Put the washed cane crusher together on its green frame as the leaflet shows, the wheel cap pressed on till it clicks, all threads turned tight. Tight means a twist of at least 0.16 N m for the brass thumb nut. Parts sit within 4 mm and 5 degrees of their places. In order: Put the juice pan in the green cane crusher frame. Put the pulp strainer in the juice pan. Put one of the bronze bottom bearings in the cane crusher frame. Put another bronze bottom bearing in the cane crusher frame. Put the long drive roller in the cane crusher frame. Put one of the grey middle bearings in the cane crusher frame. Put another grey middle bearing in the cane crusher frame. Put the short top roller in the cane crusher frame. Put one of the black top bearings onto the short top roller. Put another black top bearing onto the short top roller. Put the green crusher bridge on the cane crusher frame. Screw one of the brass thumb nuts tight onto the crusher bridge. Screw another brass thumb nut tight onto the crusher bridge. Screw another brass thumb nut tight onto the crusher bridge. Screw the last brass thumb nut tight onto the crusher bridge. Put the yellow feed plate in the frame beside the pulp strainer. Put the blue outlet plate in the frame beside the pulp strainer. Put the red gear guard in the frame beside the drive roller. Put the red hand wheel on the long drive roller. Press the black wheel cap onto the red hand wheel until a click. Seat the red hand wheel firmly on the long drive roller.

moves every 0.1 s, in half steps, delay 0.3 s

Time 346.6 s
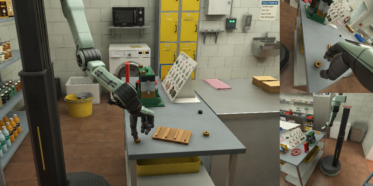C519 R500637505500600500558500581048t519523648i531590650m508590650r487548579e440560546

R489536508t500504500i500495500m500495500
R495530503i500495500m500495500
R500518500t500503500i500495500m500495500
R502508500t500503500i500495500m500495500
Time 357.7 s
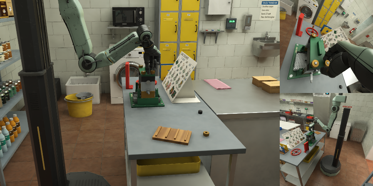C519 R517591617501600501545499589035t521532649i531583650m509589651r487548579e430574591

R511498544m500502500
Ri500499500
R499500506i501501501
Rt503504500
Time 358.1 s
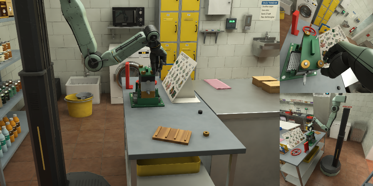C519 R525592621500600500546500589032t518529649i530580649m508580649r487548579e438572592

R498500502t503505499i500501500
R485500506t503506500
R471500514t504506500
R464500520t506506500
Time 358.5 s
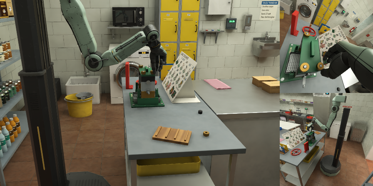C519 R524592621500600500546500589034t518528649i531581650m508581649r487548579e438572592

R460500520t510508499
R452502494t513513498
R455502464t510514498
R493502458t501503499
